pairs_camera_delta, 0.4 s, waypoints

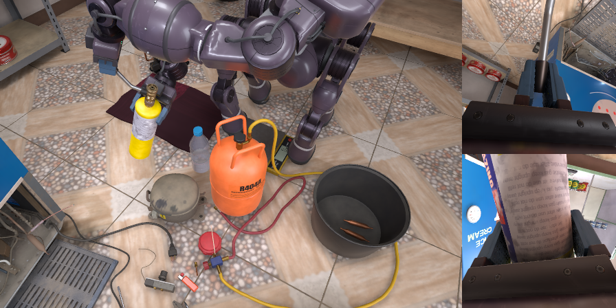R -255 -122 940, -45 88 -17, 88 46 8, 75. L -309 -221 782, -33 50 80, 3 85 -52, 14. Camera 1109, 2 -63 -78

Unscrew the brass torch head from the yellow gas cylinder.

R: position x=+0 y=-1 z=-2 rotation rx=+0.0 ry=-0.3 rz=+0.4 grip=-15 | L: position x=+39 y=+79 z=-33 rotation rx=+15.9 ry=-24.5 rz=-39.2 grip=-14
